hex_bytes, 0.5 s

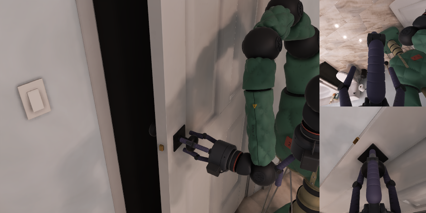R 52 770 849, -82 1 57, 12 -98 19, 52. L 295 649 567, 0 100 0, -58 0 81, 102. Camera 1790, -3 60 80, 100 5 0

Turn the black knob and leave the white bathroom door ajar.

7CC80A5868048E060D9497FE7F5801800800800000
